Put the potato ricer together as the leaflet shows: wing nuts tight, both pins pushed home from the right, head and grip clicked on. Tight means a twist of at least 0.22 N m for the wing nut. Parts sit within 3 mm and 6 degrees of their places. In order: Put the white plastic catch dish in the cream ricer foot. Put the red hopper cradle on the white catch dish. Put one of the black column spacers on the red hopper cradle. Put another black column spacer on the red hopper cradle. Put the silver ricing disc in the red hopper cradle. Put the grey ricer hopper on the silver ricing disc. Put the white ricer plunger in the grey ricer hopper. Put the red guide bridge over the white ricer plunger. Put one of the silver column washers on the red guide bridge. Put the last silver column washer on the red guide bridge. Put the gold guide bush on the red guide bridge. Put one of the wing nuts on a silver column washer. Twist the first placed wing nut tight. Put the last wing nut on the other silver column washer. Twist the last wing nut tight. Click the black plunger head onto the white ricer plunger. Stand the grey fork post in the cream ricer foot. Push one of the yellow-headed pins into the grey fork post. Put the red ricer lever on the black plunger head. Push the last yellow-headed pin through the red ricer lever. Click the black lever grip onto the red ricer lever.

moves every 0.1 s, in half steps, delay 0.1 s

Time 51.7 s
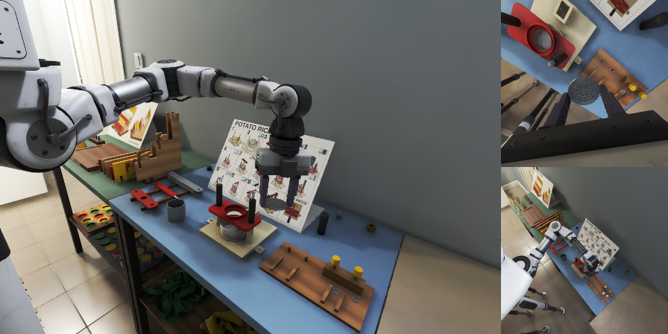C522 R513575372495600493599506513055e438514424

R456478540486534505500
R456482540486536505500
R458488538485536504500
R459492537485534504500e457518511
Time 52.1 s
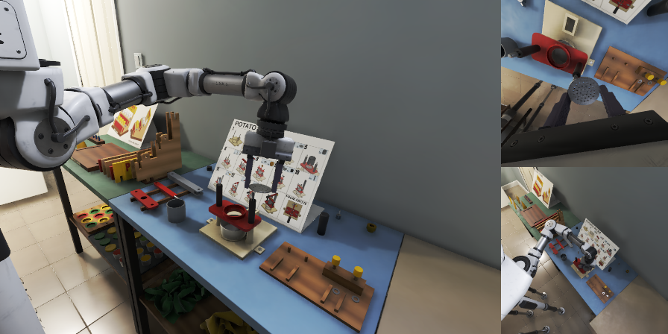C522 R505571379489598486599509490055e430517426

R460498538485532504500e461520509
R461504536483534503500e461528509
R463516535482534502500e465530507
R466528530482534502500e469518505
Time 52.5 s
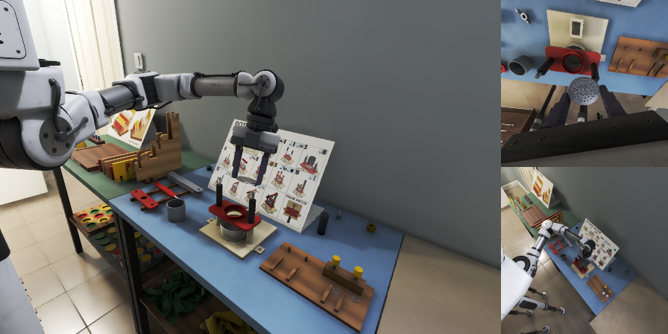C522 R495571388482596476592508462055e419524429

R475540521483532500500e479508502
R482550514483530500500e489522502
R490562507486524499500e495540504
R496566502491514499500
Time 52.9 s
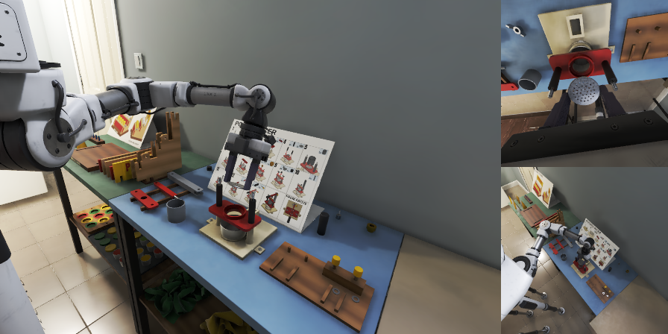C522 R490580392476592469581502442055e416529430

R500554500497506498500
R500540500500502500500
R500518500
hold
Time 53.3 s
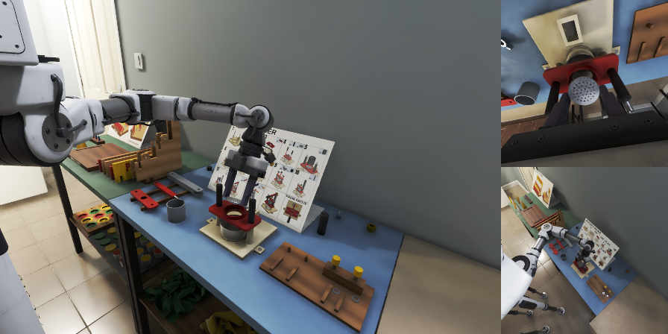C522 R490590393475591468578500438055e416534430

R500498500
hold
hold
hold
R500500500
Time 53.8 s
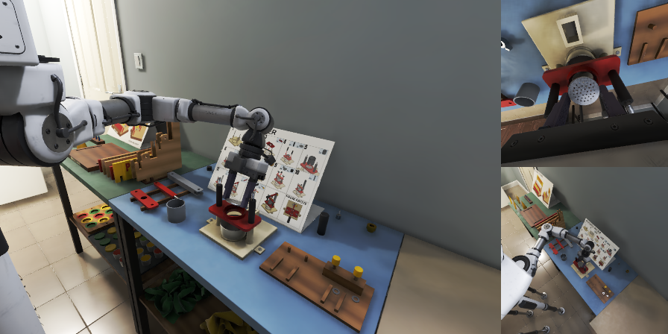C522 R490590392475591468578500438055e417535430

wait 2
R500506500
R498512499
R500514500
R500512500
R500510500
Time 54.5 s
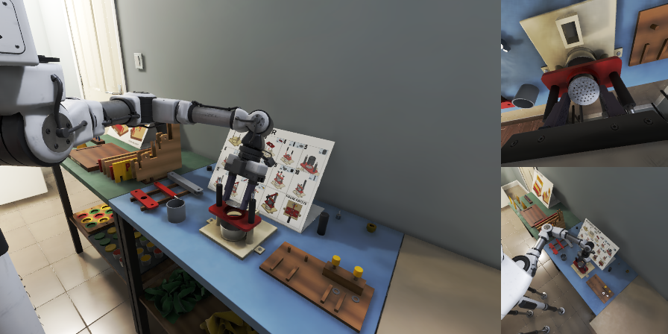C522 R490593392475591468578500438055e417536429

R500510500
R500510500
R500508500
R500506500
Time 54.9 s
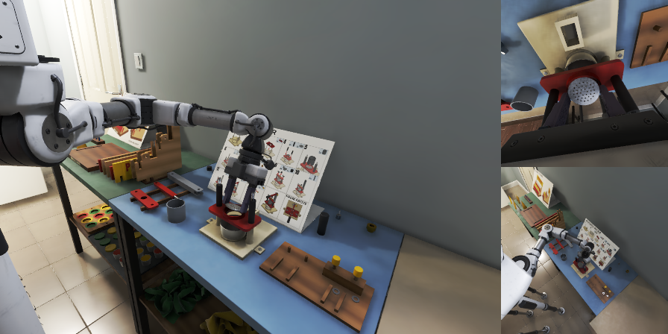C522 R490595392475591468578500438055e417537429

R500502500
hold
hold
R500500500500498500511
hold
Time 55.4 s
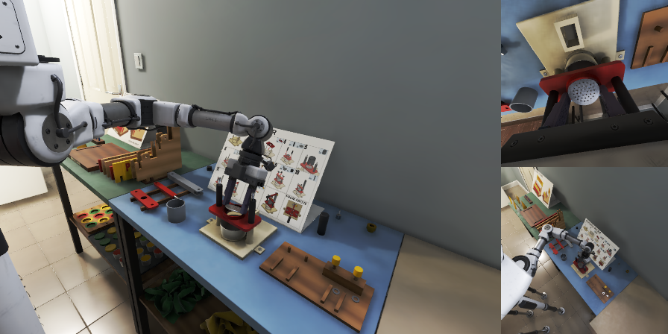C522 R490595392475591468578500438055e417537429

hold
hold
hold
hold
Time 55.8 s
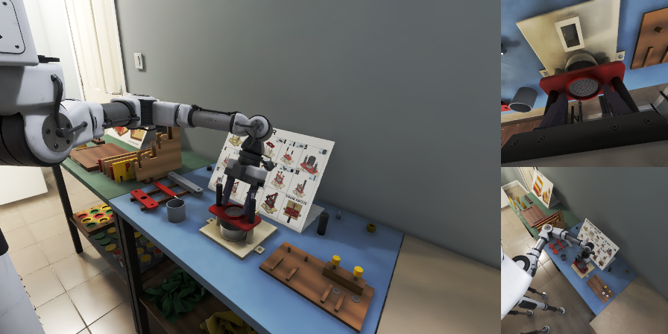C522 R490595392475591468579500439066e416538429

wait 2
R500488500
R500472500
R500446500
R497422500502498501509
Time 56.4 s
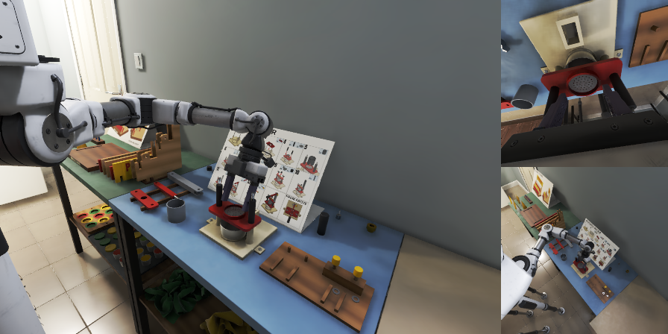C522 R490590392475591468579500439066e416535430

R492406504509488501500
R483404507514474501500e471428499
R458416517519466501500
R432438525522462501500
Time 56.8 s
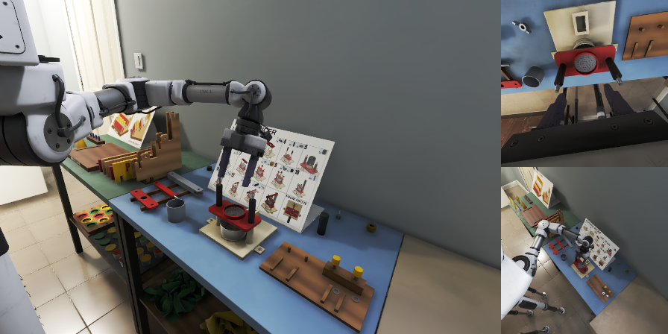C522 R486570394479594473588506452075e410521429

R415474532522460501500
R408504535520458500500e382480479
R408530535518458498500e378490471
R411548534520460497500
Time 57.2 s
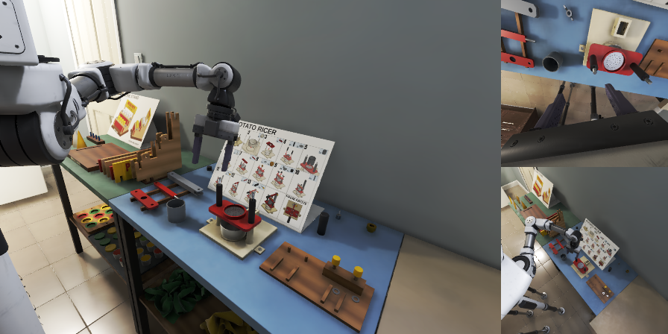C522 R467569401487598482598510482075e386516425

R418560532518460496500
R426568531516460494500
R434576526514460495500
R441582524514462495500
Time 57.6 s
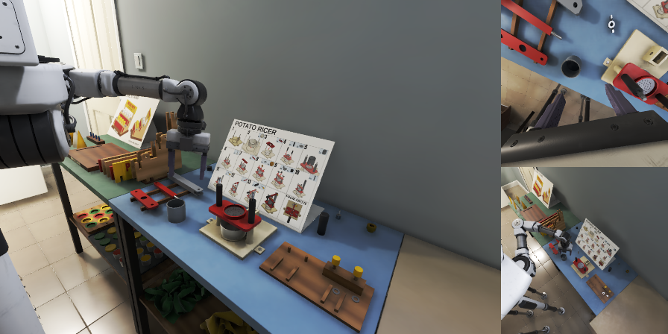C522 R451584408494599491599507513075e364521416

R454584519514466495500e440530464
R468578514512470494500e457532471
R484558508509478494500e476528482
R495538504505486496500e490518493
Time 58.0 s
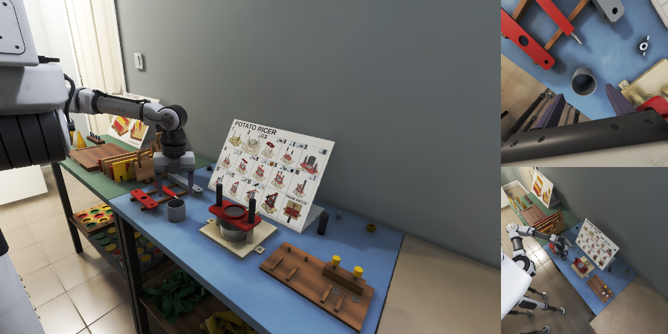C522 R444599411500600499594501534075e354528410

R500520500
hold
hold
hold
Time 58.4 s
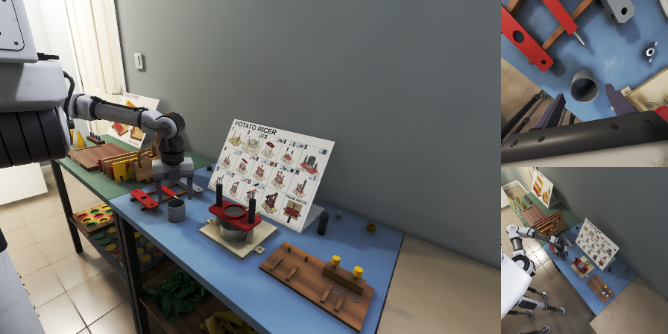C522 R444602411500600500593500537075e354529410

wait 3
R500508500
R500516500
R500526500
R500530500
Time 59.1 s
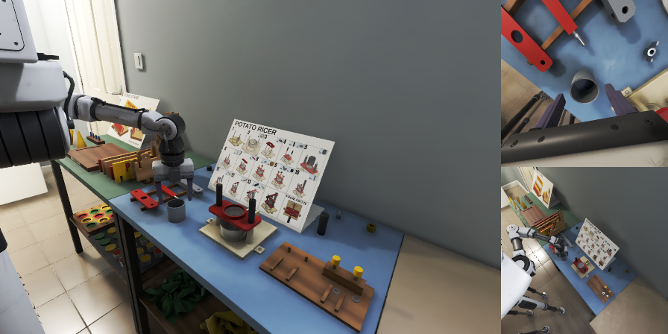C522 R444603411500600500593500536075e354530410

R500528500
R500522500
hold
hold
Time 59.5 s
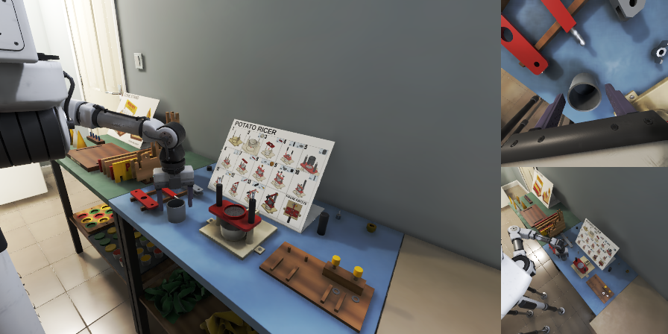C522 R444610411500600500593500536075e355534410

hold
R500500500500500500460
R500500500500500500460
R500500500500500500460
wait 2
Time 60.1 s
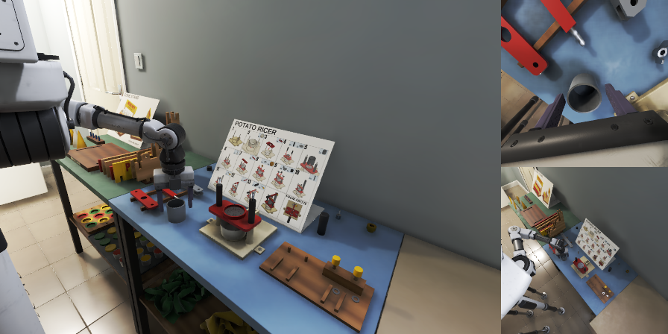C522 R444609411500600500593500536065e355534410

R500500500500500500460
R500500500500500500490
R500500500500500500490
R500500500500500500490
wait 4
R500490500
R500474500
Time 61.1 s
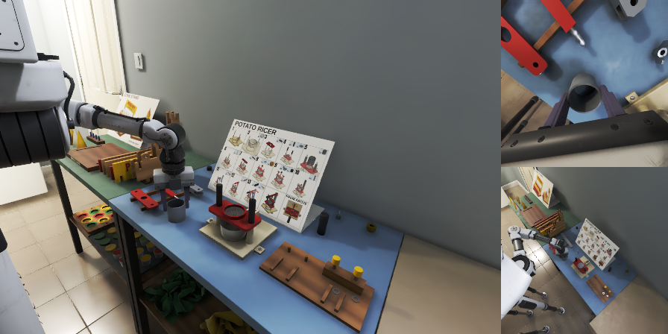C522 R444609411500600500593500536055e355534410

R503450500
R510428497
R520414492
R532408486
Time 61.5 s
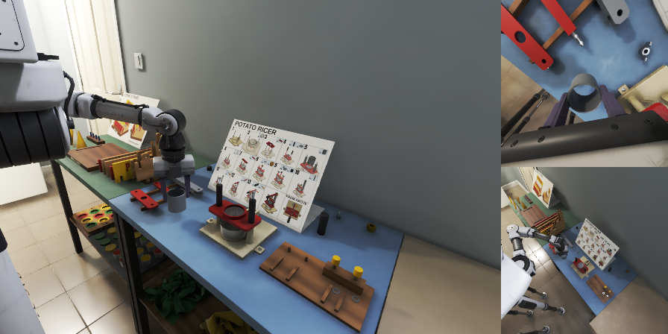C522 R446595410500600500593500536055e356527411

R542408483
R550412482e552452527
R557418479e559448528
R563422474
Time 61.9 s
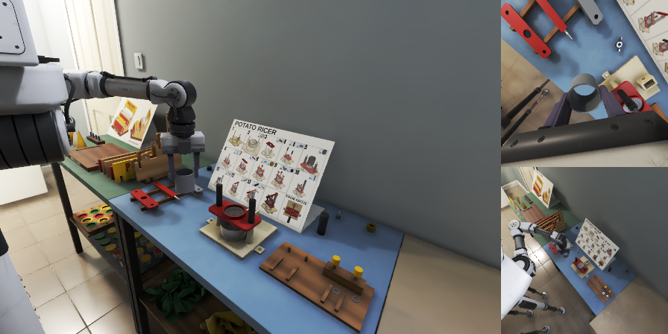C522 R456576406500600500593500536055e366518417

R569428473
R574438472
R581448470
R588462467
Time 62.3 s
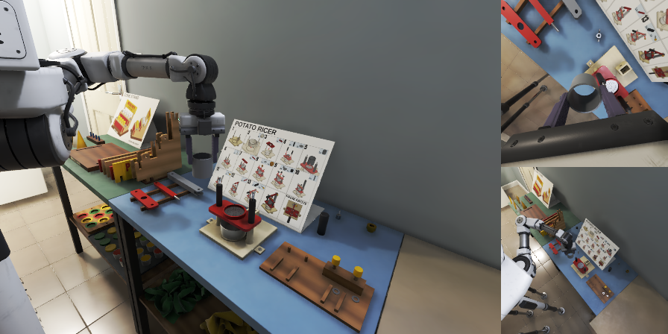C522 R469564401500600500593500536055e379511421

R589492466e602474516
R582524468
R562560476
R539584486
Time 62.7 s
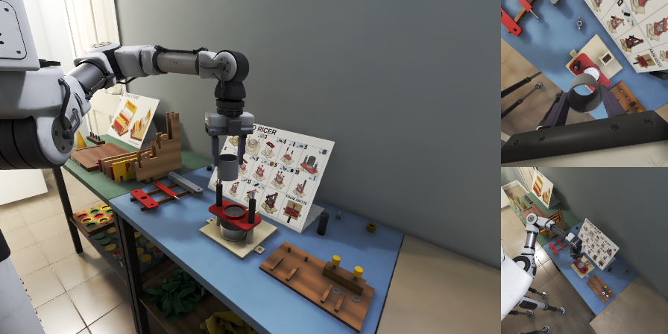C522 R488566394500600500593501536055e404507426

R519590494
R506580499
R498558499e504524505
R498536499e500512503
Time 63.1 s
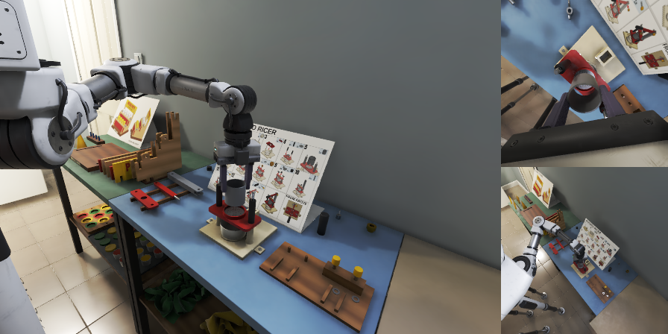C522 R491582393500600500593500536055e408514428

R500516500e499504502
hold
hold
hold
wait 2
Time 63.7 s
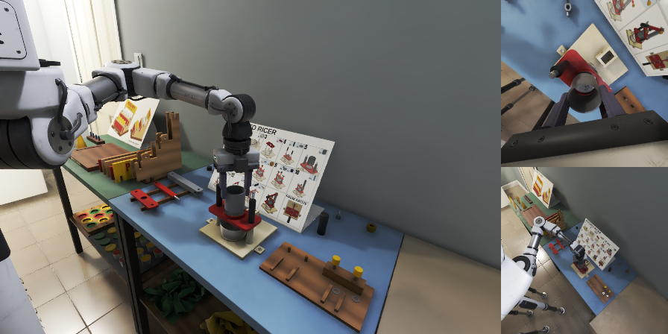C522 R491585393500600500593500536055e408516428

hold
R500508500
R499514502
R499514502
R500512500
R500512500
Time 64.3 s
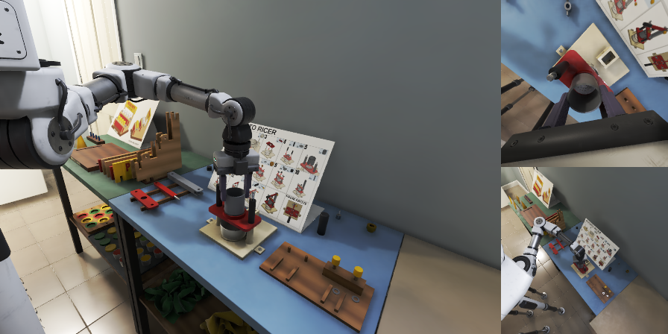C522 R490587393500600500593500536055e408517428

R500510500
hold
hold
hold
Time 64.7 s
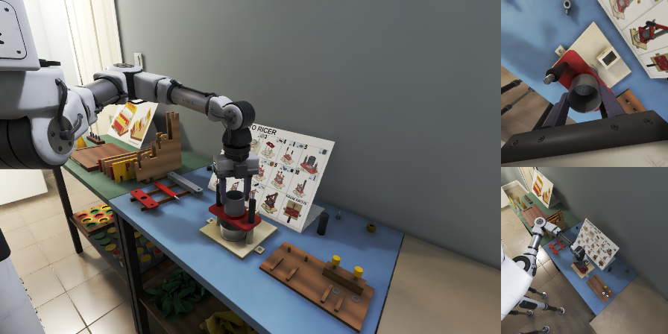C522 R490589393500600500593500536055e408518429

R500500500500498500511
hold
hold
hold
hold
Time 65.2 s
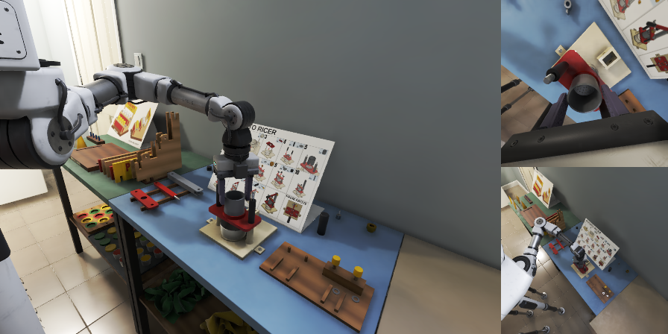C522 R490589393500600500593500537066e408518429

hold
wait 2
R500488500
R499472502
R496448512500502500500
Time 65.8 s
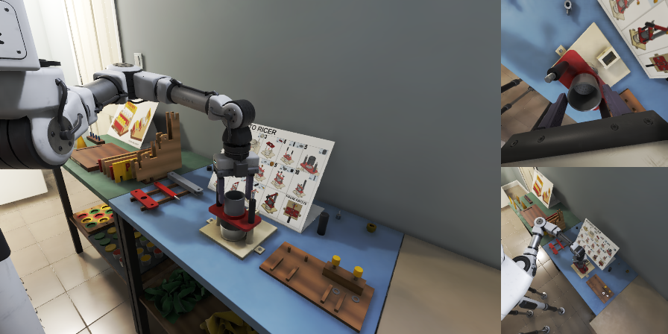C522 R490586393500600500593500537066e408517428

R493432530500504500464e476468492
R489430556500504500500e463466490
R484438580500504500500
R482446593500504500500
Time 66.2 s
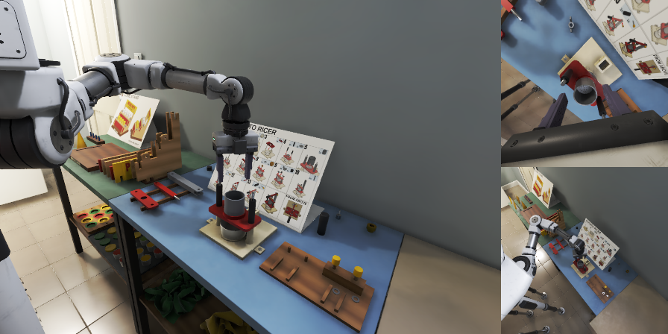C522 R489574402500600500594500535066e403512427

R483450596500504500500
R481454598502504501500
R480456599502504501500e477490494
R482458600502504501500e485486494
